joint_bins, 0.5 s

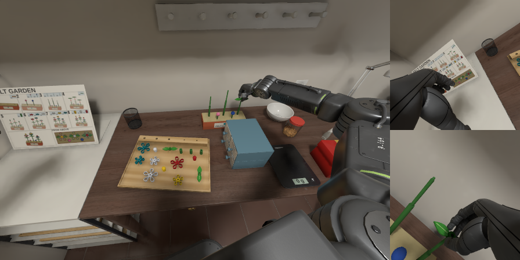R joints 88 69 -100 77 57 -32 44, 640 -491 174, 28 -6 -96, 93 -22 29, 10, tips 12 28 104, 20 52 106, 5 50 106, -8 35 53, -18 34 48. L joints 155 77 -133 119 88 -74 40, 459 335 353, 0 0 -100, -100 0 0, 81, tips 13 10 103, 18 -89 104, 3 -90 105, -11 -90 102, -24 -88 86. Torso joints 672. Base. Head -21 46. Camera 129 -29 593, 65 -25 -72, -35 -93 0

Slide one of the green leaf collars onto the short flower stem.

127 127 128 125 129 130 127 0 128 128 128 128 128 128 128 128 128 128 128 128 128 128 128 128 128 128 128 128 128 128 255 128 128 128 128 128 128 128 128 128 128 128 128 128 128 128 128 128 128 128 128 128
